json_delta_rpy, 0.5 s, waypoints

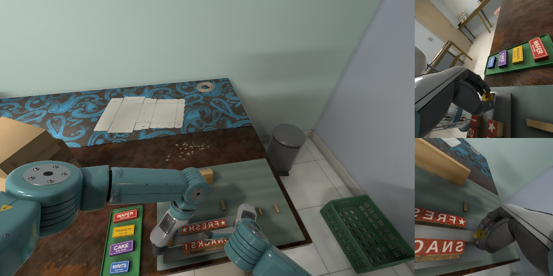R 325 -154 801, 0 1 -100, 84 -54 0, 20, tips 16 29 124, 24 64 125, 7 64 124. L 327 67 802, 0 0 -100, 64 -77 0, 19, tips 14 -29 124, 24 -62 125, 6 -64 125. Base. Camera 128 -14 1422, 69 -12 -72, -18 -98 0

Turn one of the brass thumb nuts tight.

{"right": {"position": {"x": 1.1, "y": 0.0, "z": 0.3}, "rotation": {"roll": -0.4, "pitch": 0.2, "yaw": 11.2}, "grip": 0.22, "thumb": {"thumb_x": 0.2, "thumb_y": -1.1, "thumb_z": 0.2}, "index": {"index_x": 0.0, "index_y": 1.2, "index_z": 0.1}, "middle": {"middle_x": -0.2, "middle_y": 1.1, "middle_z": 0.1}}, "left": {"position": {"x": -0.1, "y": 0.0, "z": 0.4}, "rotation": {"roll": -0.1, "pitch": 0.0, "yaw": 11.4}, "grip": 0.21, "thumb": {"thumb_x": -0.1, "thumb_y": 1.3, "thumb_z": 0.1}, "index": {"index_x": 0.0, "index_y": -1.2, "index_z": 0.1}, "middle": {"middle_x": 0.0, "middle_y": -1.2, "middle_z": 0.2}}}
